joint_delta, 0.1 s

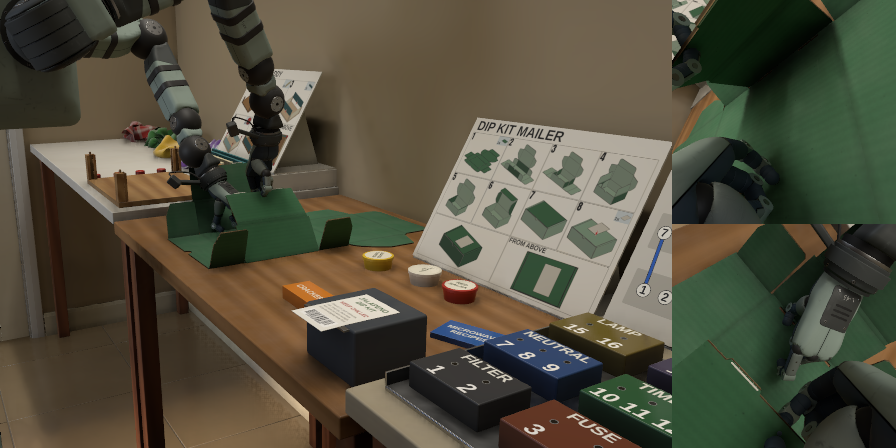R joints 119 -5 19 94 5 -23 -76, 470 -79 896, -1 -46 -89, 5 89 -46, 0, tips 14 27 89, 17 40 90, 6 38 53, -9 36 47. L joints 94 16 35 100 0 18 -73, 444 27 801, 0 -1 -100, -56 83 -1, 29, tips 13 -12 90, 13 -70 91, 5 -37 62, -9 -34 55. Torso joints 789. Base. Camera -124 -1331 1198, 51 83 -25, 85 -52 0

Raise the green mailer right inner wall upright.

R532637460552411497411500t502513494i505482482m500500500r500500500 L490500496490497495496505t500504500i499499501m500500500r500500500 T499 B500500500
